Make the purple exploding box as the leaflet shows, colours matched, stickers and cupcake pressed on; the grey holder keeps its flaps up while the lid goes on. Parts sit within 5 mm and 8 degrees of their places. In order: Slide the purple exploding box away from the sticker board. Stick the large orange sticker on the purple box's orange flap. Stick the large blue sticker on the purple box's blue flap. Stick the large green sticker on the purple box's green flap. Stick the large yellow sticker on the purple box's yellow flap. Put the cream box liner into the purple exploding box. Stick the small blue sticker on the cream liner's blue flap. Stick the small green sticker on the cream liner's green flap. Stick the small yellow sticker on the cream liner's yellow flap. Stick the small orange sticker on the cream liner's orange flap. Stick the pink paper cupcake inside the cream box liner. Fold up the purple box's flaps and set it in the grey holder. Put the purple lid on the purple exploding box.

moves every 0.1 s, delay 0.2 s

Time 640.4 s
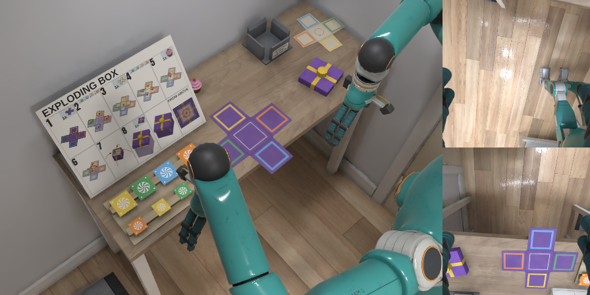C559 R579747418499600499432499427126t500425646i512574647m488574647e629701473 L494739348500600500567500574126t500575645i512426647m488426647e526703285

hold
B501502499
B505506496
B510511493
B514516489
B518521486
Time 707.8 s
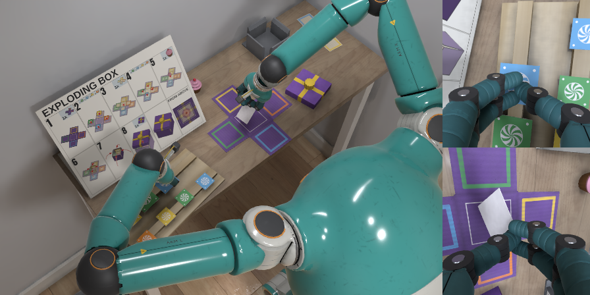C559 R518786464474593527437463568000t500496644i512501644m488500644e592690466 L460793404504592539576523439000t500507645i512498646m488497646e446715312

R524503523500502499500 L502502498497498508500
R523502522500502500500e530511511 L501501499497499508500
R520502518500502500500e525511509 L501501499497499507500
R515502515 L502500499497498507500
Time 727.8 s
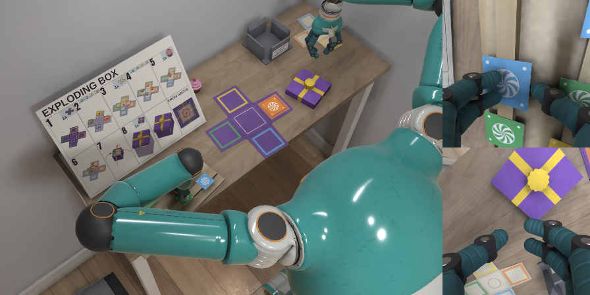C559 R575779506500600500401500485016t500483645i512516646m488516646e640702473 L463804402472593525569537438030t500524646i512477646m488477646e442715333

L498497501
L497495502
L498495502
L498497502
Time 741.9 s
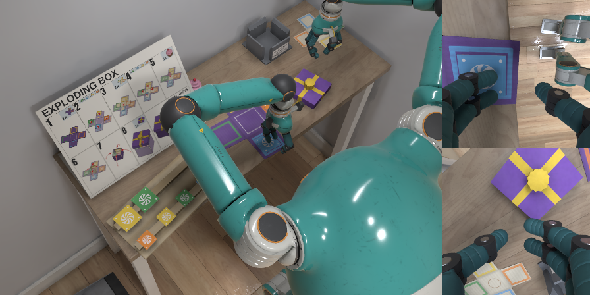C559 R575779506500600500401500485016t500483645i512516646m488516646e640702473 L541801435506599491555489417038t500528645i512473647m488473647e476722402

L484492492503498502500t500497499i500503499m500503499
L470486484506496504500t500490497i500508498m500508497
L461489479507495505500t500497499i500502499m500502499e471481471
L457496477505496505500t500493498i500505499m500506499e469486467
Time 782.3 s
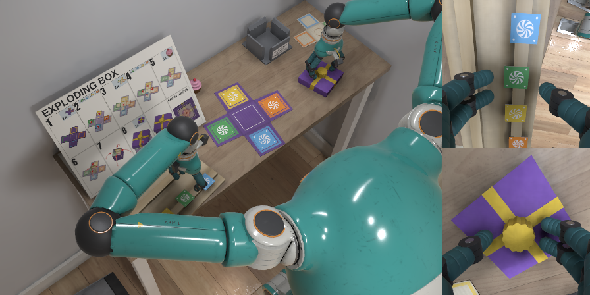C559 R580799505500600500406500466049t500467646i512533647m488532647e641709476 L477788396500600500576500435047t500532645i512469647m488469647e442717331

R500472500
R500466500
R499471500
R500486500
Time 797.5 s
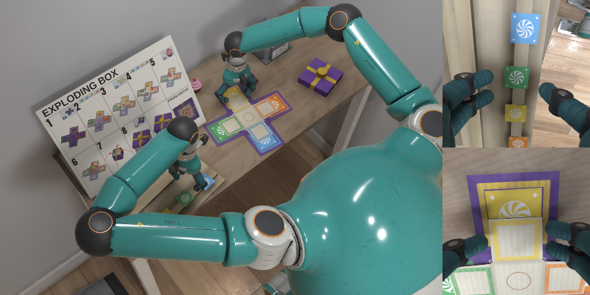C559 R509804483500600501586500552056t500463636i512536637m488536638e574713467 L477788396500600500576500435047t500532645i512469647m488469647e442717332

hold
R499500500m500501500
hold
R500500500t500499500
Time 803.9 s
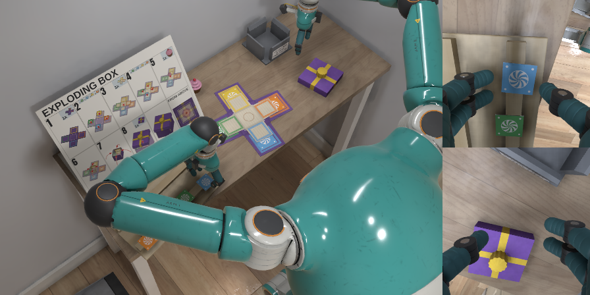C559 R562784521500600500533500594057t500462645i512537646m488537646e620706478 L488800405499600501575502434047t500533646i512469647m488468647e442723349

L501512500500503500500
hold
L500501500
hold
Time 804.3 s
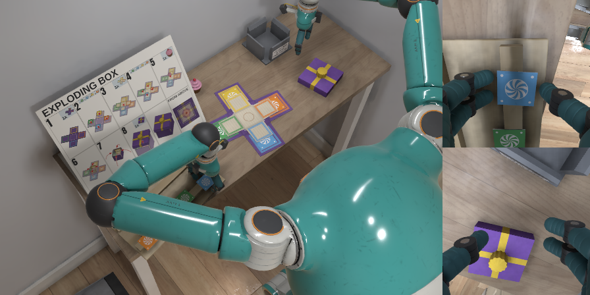C559 R562785521500600500533500594057t500462645i512537646m488537646e620706478 L488806405499600501571501430047t500533646i512469647m488468647e441727351

hold
Lt500495500i500506500m500505500
hold
Lt500495500i500506500m500505500
Lt500495500i500504500m500505500
Lt500498499i500502499m500501499
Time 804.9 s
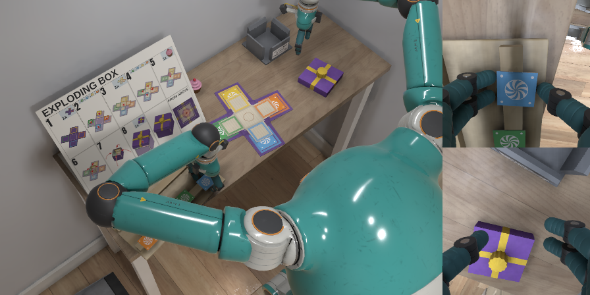C559 R562785521500600500533500594057t500462645i512537646m488537646e620706478 L488806405499600501571502430041t500529646i512473647m488471647e441727350

Lt500495498i500504498m500503499
hold
L500498500t500495499i500504499
L500494500
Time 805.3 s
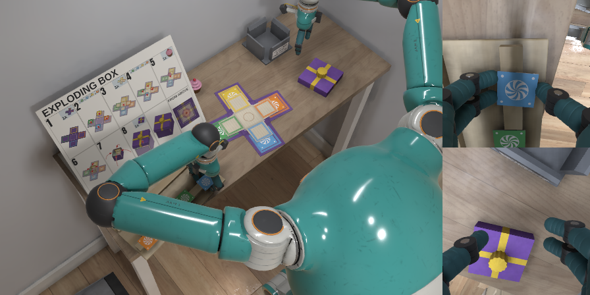C559 R562785521500600500533500594057t500462645i512537646m488537646e620706478 L488806405499600501571502430037t500528645i512474647m488473646e441727350

L500491500i500502500m500502500
L500490500t500499500i500502500m500502500
L500489500t500499500i500502500m500502500
L500491499t500501501i500499501m500499501
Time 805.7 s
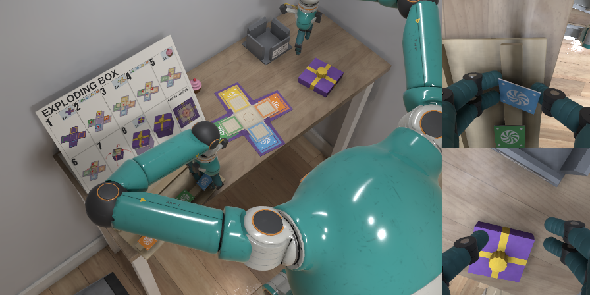C559 R562785521500600500533500594057t500462645i512537646m488537646e620706478 L488804405499600501571502430029t500523644i512478646m488476646e441726350

L500495500t500498500i500501500m500502500
Lt500501501i500498501m500500501
hold
Lt500502501
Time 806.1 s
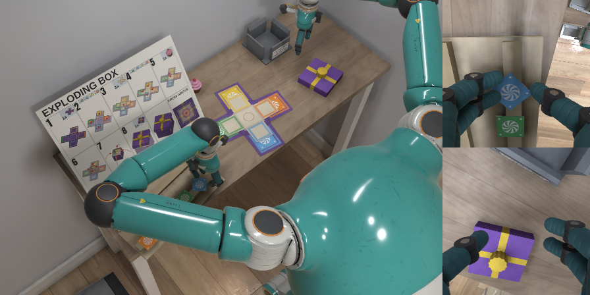C559 R562784521500600500533500594057t500462645i512537646m488537646e620706478 L488800405499600501571502430028t500523645i512479646m488477646e442724349

L499501500500497500500t500509500i500491500m500492500
L498502499500492500500t500514500i500486500m500487500
L496502498500489500500i500488500
L496502498500488500500
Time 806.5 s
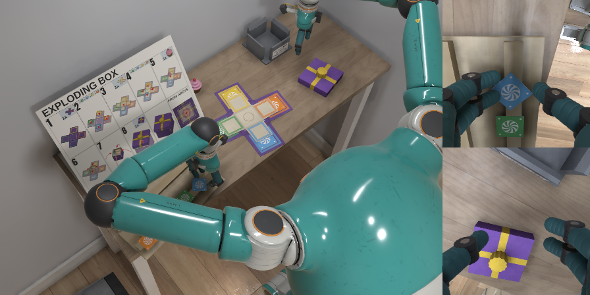C559 R562785521500600500533500594057t500462645i512537646m488537646e620706478 L488800405499600501574502433037t500528645i512474647m488473647e442724349

L496502498500488500500
L496502498500488500500
L496502498501488500500
L496502498501489500500e500498496
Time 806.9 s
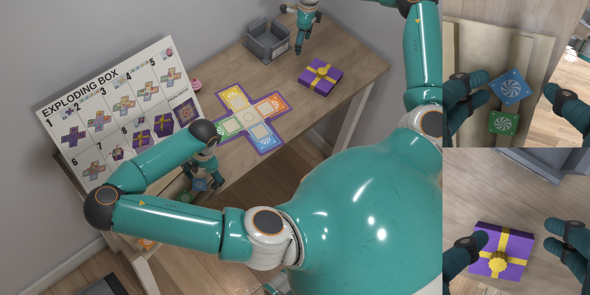C559 R562785521500600500533500594057t500462645i512537646m488537646e620706478 L486801404499600501585501447056t500537645i512464647m488464647e441725348

L496502498500489500500e500497497
L496502499500489500500
L497503499500492500500
L498505499500495500500
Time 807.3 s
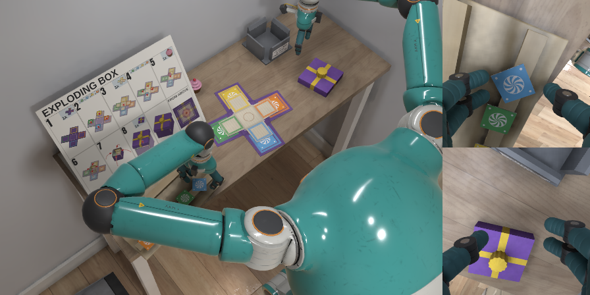C559 R562784521500600500533500594057t500462645i512537646m488537646e620706478 L484802403499600501593502463056t500537645i512464647m488464647e441724346

L499506500
L500506500
L500506500
L500506500
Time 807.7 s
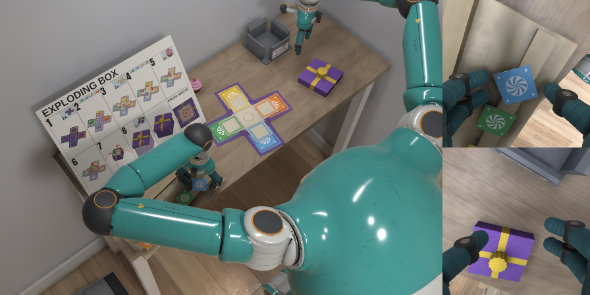C559 R562785521500600500533500594057t500462645i512537646m488537646e620706478 L484804403499600501595502469056t500537645i512464647m488464647e441725345

L500504500
hold
hold
L500500500500502500500t500496500i500504500m500505500
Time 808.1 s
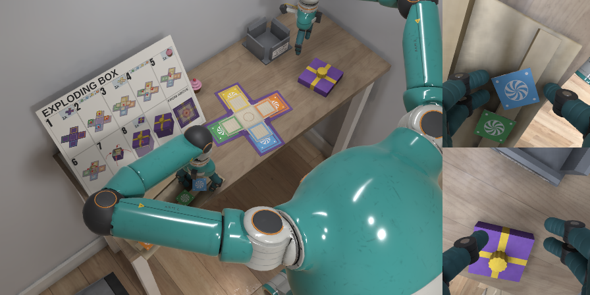C559 R562785521500600500533500594057t500462645i512537646m488537646e620706478 L484806403499600501595502469056t500537645i512464647m488464647e441726346

L500500500500504500500t500495500i500505500
L500500500500506500500t500495500i500505500m500505500
L500500500500508500500t500499500i500501500m500501500
L500500500500510500500t500496499i500503499m500504499
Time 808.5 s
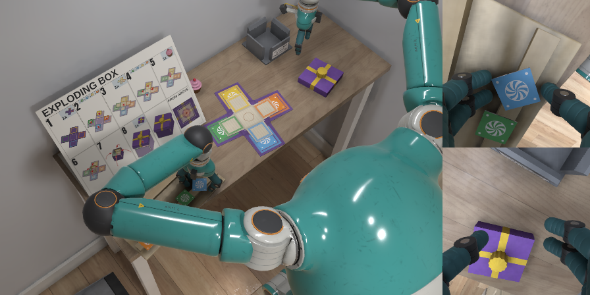C559 R562785521500600500533500594057t500462645i512537646m488537646e620706478 L484806403499600501594502465049t500534645i512468647m488468647e441726346

L500500500500511500500t500498500i500502500m500502500
L500500500500511500500t500497500i500503500m500503500
L500500500500511500500t500499500i500501500m500501500
L500500500500511500500t500497500i500502500m500503500
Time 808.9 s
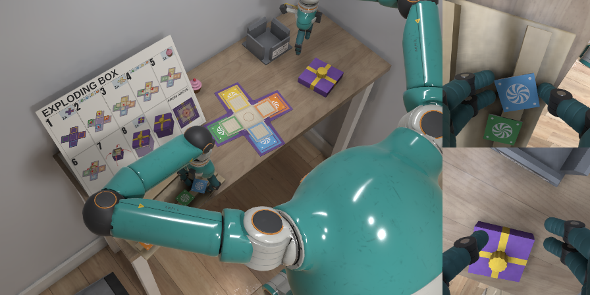C559 R562785521500600500533500594057t500462645i512537646m488537646e620706478 L484806403499600501587502451043t500531645i512470646m488471647e441726346

L500500500500509500500t500497499i500503499m500503499
L500500500500507500500t500498500i500502500m500502500
L500500500500505500500i500502500
Li500501500
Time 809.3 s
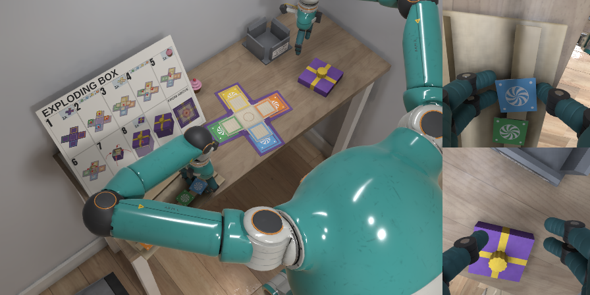C559 R562785521500600500533500594057t500462645i512537646m488537646e620706478 L484806403499600502579502438039t500528645i512472646m488473646e441727345

hold
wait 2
Lt500500499i500501500
Lt500502500i500498500m500498500
Lt500503500i500497500m500497500
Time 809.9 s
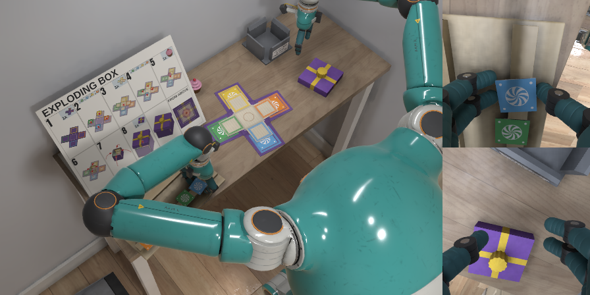C559 R562785521500600500533500594057t500462645i512537646m488537646e620706478 L484806403499600502577502436039t500528645i512472647m488474647e441727345

Lt500504500i500496500m500496500
Lt500503500m500496500
Lm500497500
hold
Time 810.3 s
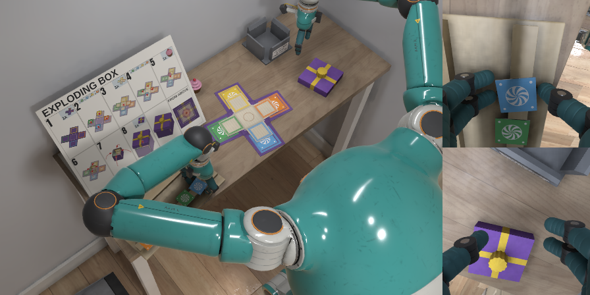C559 R562785521500600500533500594057t500462645i512537646m488537646e620706478 L484806403499600502577502436045t500532645i512469647m488471647e441727345

L500499499
L499499498500497500500
L498499497500495500500
L497498496500494500500
L498498497500495500500
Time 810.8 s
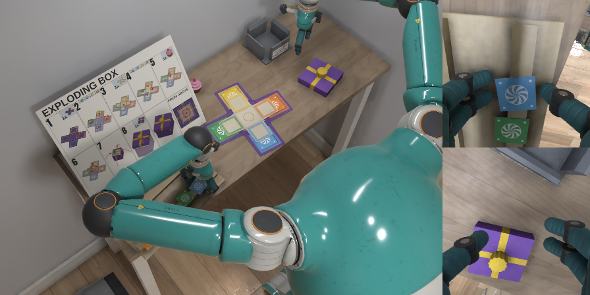C559 R562785521500600500533500594057t500462645i512537646m488537646e620706478 L484806403499600502578502437047t500533645i512468647m488469647e441726345

hold
hold
hold
Lt500496501i500505500m500505500
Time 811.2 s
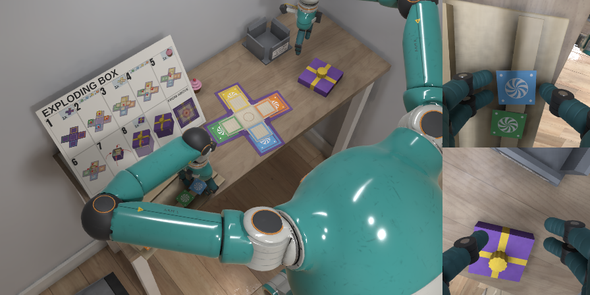C559 R562785521500600500533500594057t500462645i512537646m488537646e620706478 L483805401499600502582502443047t500533645i512468647m488468647e441726343

hold
Lt500496500i500505500m500505500
Lt500495500i500505500m500505500
Lt500498500i500501500m500501500
Lt500496499i500502499m500502499
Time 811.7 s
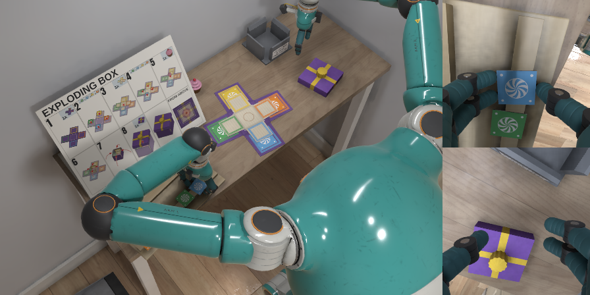C559 R562785521500600500533500594057t500462645i512537646m488537646e620706478 L483805401499600501582502443039t500529646i512472647m488473647e441726343

Lt500495499i500503499m500503499
Li500504499m500504499
Lt500495499
hold
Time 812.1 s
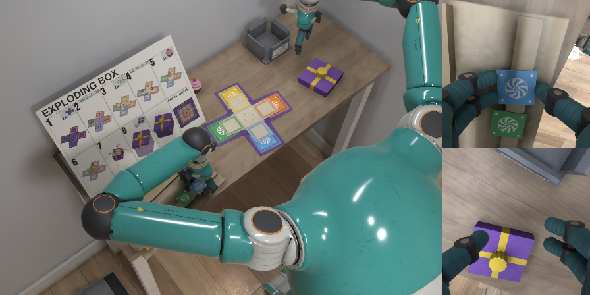C559 R562785521500600500533500594057t500462645i512537646m488537646e620706478 L483805401499600501582502443037t500527646i512473646m488474646e441726343

hold
L500499500e500496500
L500497500
L500494500
L500491500
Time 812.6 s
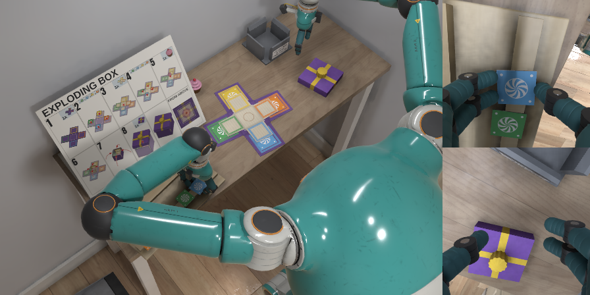C559 R562785521500600500533500594057t500462645i512537646m488537646e620706478 L483805401499600501582502443036t500527646i512473646m488474646e441725343

L500489499t500497500i500503500m500503500
L500488499t500501501i500501501m500500501
L500492500t500499500m500501500
Lt500502501m500499501
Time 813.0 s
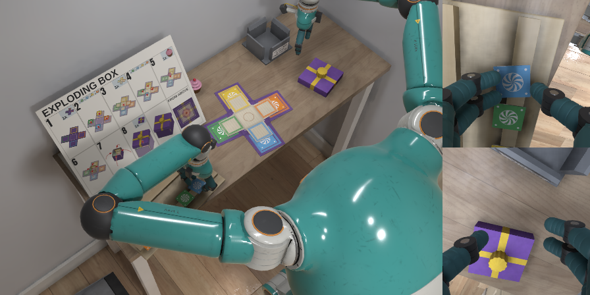C559 R562784521500600500533500594057t500462645i512537646m488537646e620706478 L483802401499600502582502443028t500523645i512477646m488478646e441723342

Lt500501500
Lm500499500
hold
Lt500508500i500492500m500492500
L499502501500499500500t500509500i500491500m500491500
L499503502500498500500t500508500
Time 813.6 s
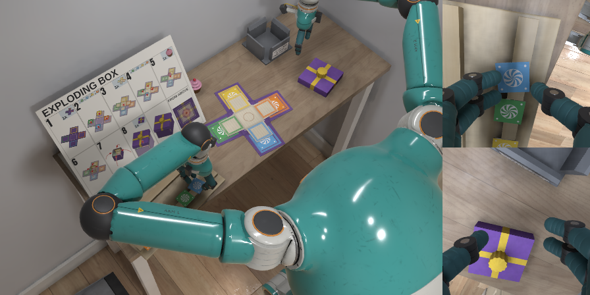C559 R562785521500600500533500594057t500462645i512537646m488537646e620706478 L483800401499600502582502443030t500524645i512477647m488477647e441722342

L499503501500497500500
L499503501
L499504502500498500500
L499505501500498500500
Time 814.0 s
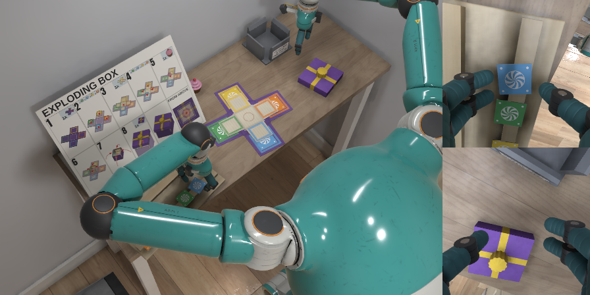C559 R562785521500600500533500594057t500462645i512537646m488537646e620706478 L482800402499600501583502445047t500533645i512469647m488469647e441723342

L500506500
L500506500
L500506501
L500506501
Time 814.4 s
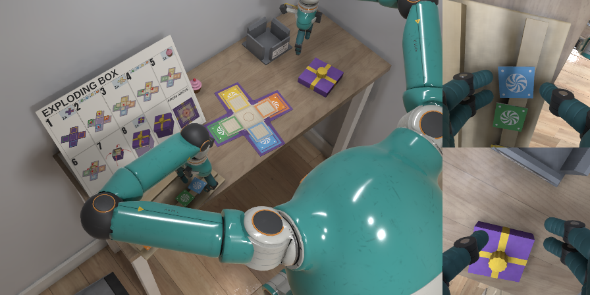C559 R562785521500600500533500594057t500462645i512537646m488537646e620706478 L482803402499600501585502447048t500533645i512468647m488468647e441724343

L500505500
L500503500
L500502500
hold
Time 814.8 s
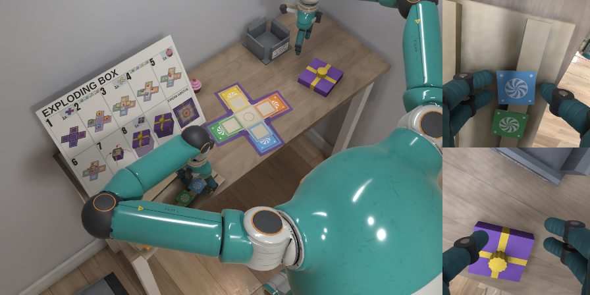C559 R562785521500600500533500594057t500462645i512537646m488537646e620706478 L482805402499600501585502447048t500533645i512468647m488468647e441726344

hold
hold
Lt500495500i500505500m500505500
hold
Lt500495500i500505500m500505500
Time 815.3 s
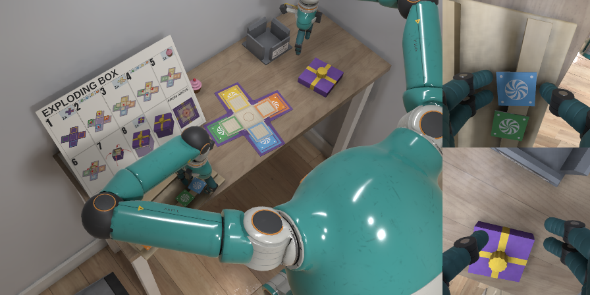C559 R562785521500600500533500594057t500462645i512537646m488537646e620706478 L482806402499600501585502447048t500533645i512468647m488468647e441726344

Lt500499500i500501500m500501500
Lt500499500i500501500m500501500
Li500502500
Lt500498500
Lm500501500
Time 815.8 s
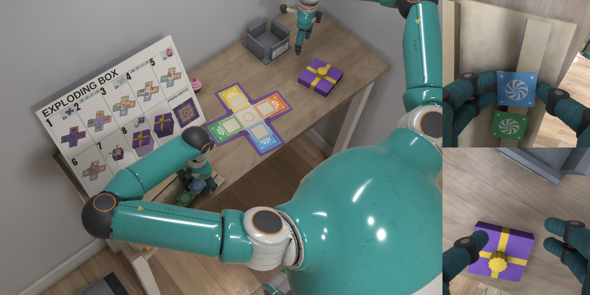C559 R562785521500600500533500594057t500462645i512537646m488537646e620706478 L482806402499600501585502447039t500529645i512472647m488473647e441726344

hold
hold
L500499500
L500498500
L500497500
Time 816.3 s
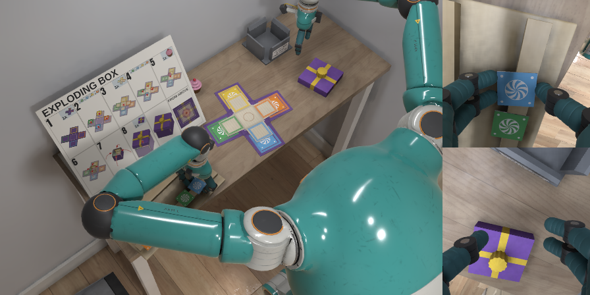C559 R562785521500600500533500594057t500462645i512537646m488537646e620706478 L482806402499600501585502447038t500528646i512473647m488473647e441726344

L500496500
L500496500
L500497500
hold
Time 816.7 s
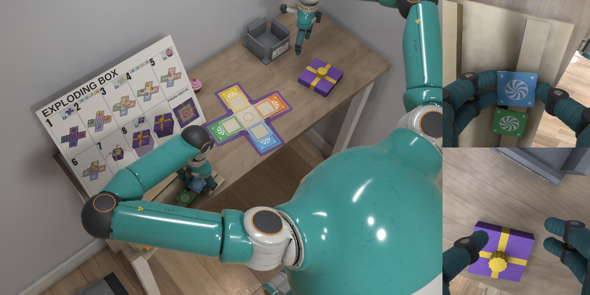C559 R562785521500600500533500594057t500462645i512537646m488537646e620706478 L482804402499600501585502447038t500528646i512473647m488473647e441725344

hold
hold
L513491514499504500500
L526483529499508500500
L533487537500510500500e511499549
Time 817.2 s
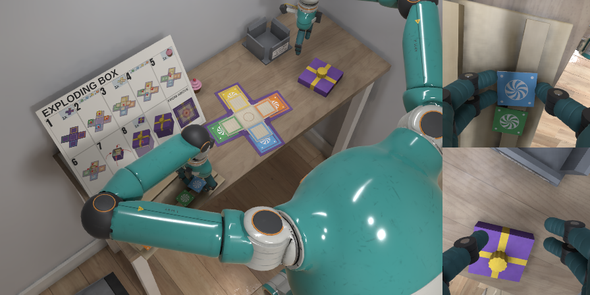C559 R562785521500600500533500594057t500462645i512537646m488537646e620706478 L482804402499600501585502447038t500528646i512473647m488473647e441725343

L536496538500511500500e516501553
L537500539500512500500
L536500539500512500500
L536499539501511500500
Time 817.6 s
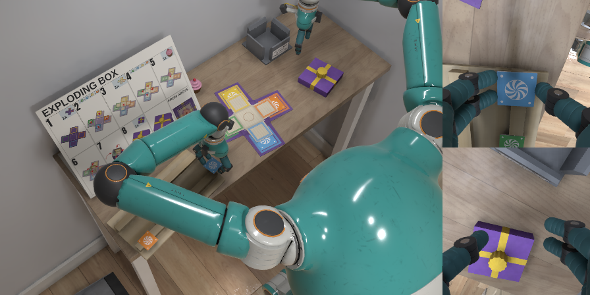C559 R562784521500600500533500594057t500462645i512537646m488537646e620706478 L495799417499600501576501435038t500528646i512473647m488473647e445725364

L536500539501511500500
L536500539501511500500
L535501537500511500500e534501537
L529505531500509500500
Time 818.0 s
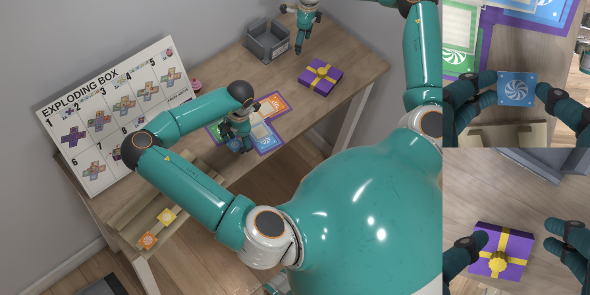C559 R562784521500600500533500594057t500462645i512537646m488537646e620706478 L511799435499600501563501423038t500528646i512473647m488473647e457728385

L522510523501506500500
L515513517501503500500
L511513513501502500500
L507508507
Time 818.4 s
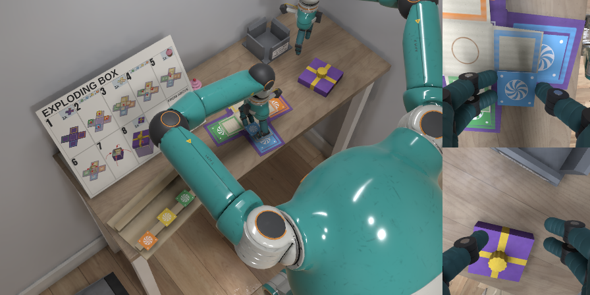C559 R562785521500600500533500594057t500462645i512537646m488537646e620706478 L524801449499600501552501415038t500528646i512473647m488473647e470730399

L502503502
hold
hold
L502503499
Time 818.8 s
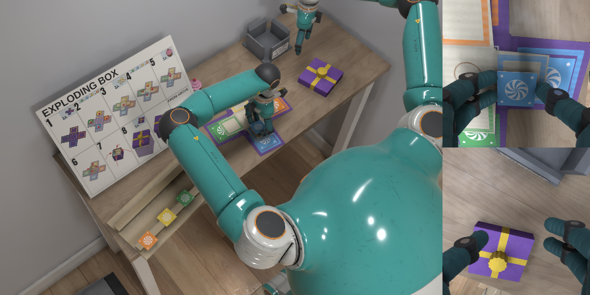C559 R562785521500600500533500594057t500462645i512537646m488537646e620706478 L527805452499600502551502414038t500528646i512473647m488473647e474733402

L505507498
L504508498
L502506499
L501504500
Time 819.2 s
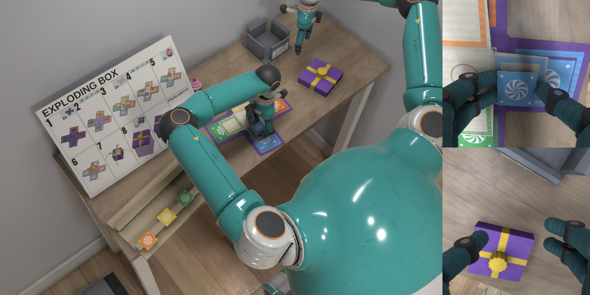C559 R562785521500600500533500594057t500462645i512537646m488537646e620706478 L528806452499600502551502414038t500528646i512473647m488473647e474734402

L501501500
hold
hold
hold
Lt500499500i500501500
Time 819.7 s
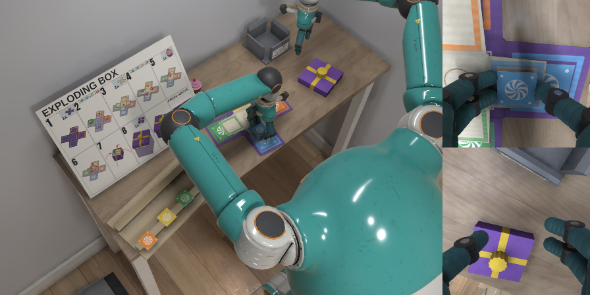C559 R562785521500600500533500594057t500462645i512537646m488537646e620706478 L529808452499600502551502414038t500528646i512473647m488473647e475734403

Lt500501500i500499500m500499500
Lt500503500i500498500m500497500
Lt500504500i500496500m500496500
Lt500504500i500496500m500496500
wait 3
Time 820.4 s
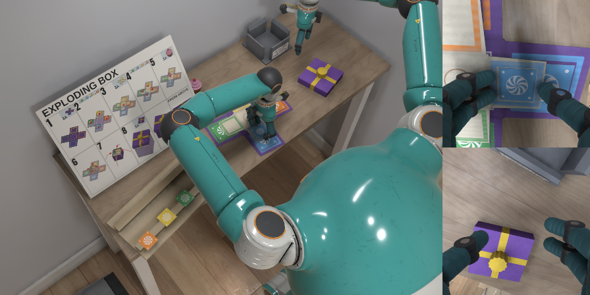C559 R562785521500600500533500594057t500462645i512537646m488537646e620706478 L529808452499600502551502414045t500531646i512470647m488470647e475734403

L500498500i500499500
L500496500
hold
L500499500
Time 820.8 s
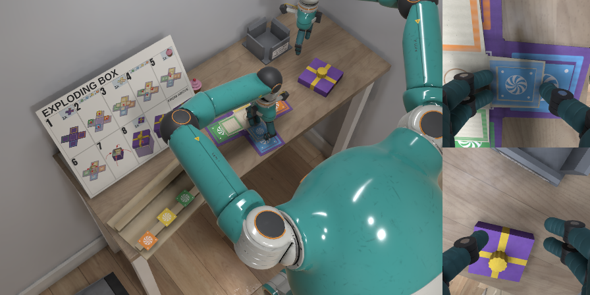C559 R562785521500600500533500594057t500462645i512537646m488537646e620706478 L529808452499600502551502414047t500533646i512468647m488468647e475734403

hold
hold
L507498488496499497500
L513498477492499495500
L510502483494499497500
